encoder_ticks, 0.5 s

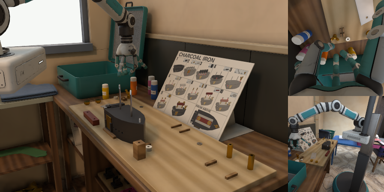R joints -56 62 57 0 61 -86, 460 584 152, 0 0 -100, -78 62 0, 23, tips 0 -20 146, 113 -37 129, 12 16 146, -11 16 147, -113 -37 129. Torso joints 768. Base. Camera 407 -745 428, 10 95 -29, 99 -10 -1
1415,2753,2694,2048,2743,1071,23,0,-20,146,113,-37,129,12,16,146,-11,16,147,-113,-37,129,768,0,0,2048

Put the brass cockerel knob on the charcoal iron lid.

1416,2754,2692,2048,2743,1070,24,0,-19,147,113,-37,129,12,16,147,-11,16,147,-114,-38,128,768,9,1,2048
